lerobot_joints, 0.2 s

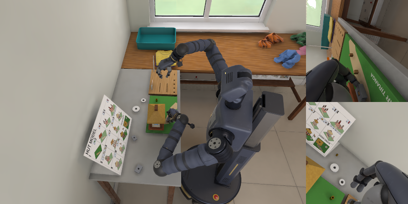R joints 112 57 -79 117 89 -84 44, 478 -191 313, 0 0 -100, 95 31 0, 21, tips 15 29 124, 24 64 125, 6 65 125, -10 40 66, -21 39 60. L joints 55 23 -84 129 20 -73 6, 398 -62 30, 57 6 -82, -11 99 0, 16, tips 14 -24 124, 15 -66 126, 7 -44 66, -10 -42 59, -21 -40 54. Torso joints 574. Base. Camera 201 717 1187, 24 -59 -77, -94 -33 -4
{"right_j1.pos": 112.3, "right_j2.pos": 57.4, "right_j3.pos": -78.6, "right_j4.pos": 117.4, "right_j5.pos": 88.9, "right_j6.pos": -84.2, "right_j7.pos": 44.3, "right_grip.pos": 21, "right_thumb_x.pos": 15.2, "right_thumb_y.pos": 28.9, "right_thumb_z.pos": 124.2, "right_index_x.pos": 23.9, "right_index_y.pos": 64.5, "right_index_z.pos": 125.4, "right_middle_x.pos": 6.0, "right_middle_y.pos": 64.5, "right_middle_z.pos": 125.1, "right_ring_x.pos": -9.9, "right_ring_y.pos": 40.3, "right_ring_z.pos": 66.0, "right_little_x.pos": -21.5, "right_little_y.pos": 39.3, "right_little_z.pos": 59.7, "left_j1.pos": 54.8, "left_j2.pos": 22.8, "left_j3.pos": -83.6, "left_j4.pos": 128.7, "left_j5.pos": 19.8, "left_j6.pos": -73.3, "left_j7.pos": 5.9, "left_grip.pos": 17, "left_thumb_x.pos": 14.2, "left_thumb_y.pos": -23.8, "left_thumb_z.pos": 124.2, "left_index_x.pos": 14.8, "left_index_y.pos": -66.3, "left_index_z.pos": 125.5, "left_middle_x.pos": 6.6, "left_middle_y.pos": -43.9, "left_middle_z.pos": 65.8, "left_ring_x.pos": -9.9, "left_ring_y.pos": -41.7, "left_ring_z.pos": 58.9, "left_little_x.pos": -21.2, "left_little_y.pos": -40.4, "left_little_z.pos": 53.7, "t1.pos": 574.4, "forward.pos": 0.0, "left.pos": 0.0, "turn_left.pos": 0.0}

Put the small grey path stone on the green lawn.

{"right_j1.pos": 112.3, "right_j2.pos": 57.4, "right_j3.pos": -78.7, "right_j4.pos": 117.3, "right_j5.pos": 88.9, "right_j6.pos": -84.2, "right_j7.pos": 44.3, "right_grip.pos": 21, "right_thumb_x.pos": 15.2, "right_thumb_y.pos": 29.0, "right_thumb_z.pos": 124.2, "right_index_x.pos": 24.0, "right_index_y.pos": 64.5, "right_index_z.pos": 125.4, "right_middle_x.pos": 6.0, "right_middle_y.pos": 64.1, "right_middle_z.pos": 125.0, "right_ring_x.pos": -9.9, "right_ring_y.pos": 40.3, "right_ring_z.pos": 66.1, "right_little_x.pos": -21.3, "right_little_y.pos": 39.2, "right_little_z.pos": 59.1, "left_j1.pos": 54.8, "left_j2.pos": 22.7, "left_j3.pos": -83.7, "left_j4.pos": 128.6, "left_j5.pos": 19.8, "left_j6.pos": -73.3, "left_j7.pos": 5.8, "left_grip.pos": 21, "left_thumb_x.pos": 14.2, "left_thumb_y.pos": -20.8, "left_thumb_z.pos": 124.2, "left_index_x.pos": 14.8, "left_index_y.pos": -70.3, "left_index_z.pos": 125.5, "left_middle_x.pos": 6.6, "left_middle_y.pos": -44.0, "left_middle_z.pos": 66.1, "left_ring_x.pos": -10.1, "left_ring_y.pos": -41.7, "left_ring_z.pos": 58.8, "left_little_x.pos": -20.8, "left_little_y.pos": -40.8, "left_little_z.pos": 53.4, "t1.pos": 574.4, "forward.pos": 0.0, "left.pos": 0.0, "turn_left.pos": 0.0}
